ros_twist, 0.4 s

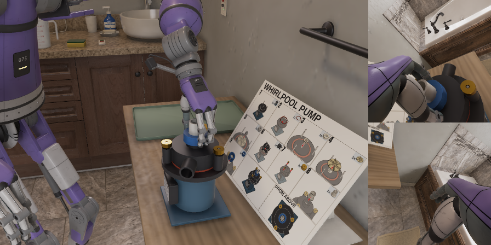R 392 -344 222, 0 0 -100, 100 0 0, 96, tips 15 -12 123, 21 106 124, 4 106 125, -13 107 122. L 541 60 213, 0 0 -100, -83 56 1, 63, tips 15 -8 125, 24 -85 125, 6 -85 126, -10 -41 61. Base. Camera 828 -572 596, -40 80 -45, 89 45 1

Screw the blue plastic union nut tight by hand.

right_twist: {linear: {x: 0.000, y: 0.000, z: 0.000}, angular: {x: 0.00, y: 0.00, z: 0.00}}
right_gripper: {position: 0.096}
right_thumb: {thumb_x: 0.000, thumb_y: 0.000, thumb_z: 0.000}
right_index: {index_x: 0.000, index_y: 0.000, index_z: 0.000}
right_middle: {middle_x: 0.000, middle_y: 0.000, middle_z: 0.000}
right_ring: {ring_x: 0.000, ring_y: 0.000, ring_z: 0.000}
left_twist: {linear: {x: 0.003, y: 0.001, z: 0.001}, angular: {x: 0.00, y: 0.00, z: 1.74}}
left_gripper: {position: 0.062}
left_thumb: {thumb_x: 0.000, thumb_y: -0.003, thumb_z: 0.000}
left_index: {index_x: 0.000, index_y: 0.000, index_z: 0.000}
left_middle: {middle_x: 0.000, middle_y: 0.000, middle_z: 0.000}
left_ring: {ring_x: 0.000, ring_y: 0.000, ring_z: 0.007}
cmd_vel: {linear: {x: 0.000, y: 0.000}, angular: {z: 0.000}}
